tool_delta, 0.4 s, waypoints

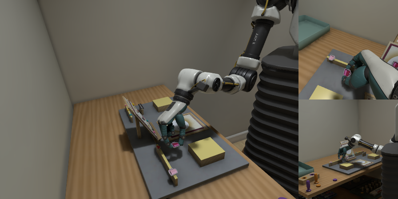R 50 401 449, 12 91 -40, -95 -2 -32, 11, tips 15 28 124, 15 64 125, 6 44 66, -10 42 59, -21 41 53. Base. Camera 484, -4 46 89, 100 9 0

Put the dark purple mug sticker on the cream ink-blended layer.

R433436472500500500489t500505499i501495499m500500500r500500501l500499500 B500500500
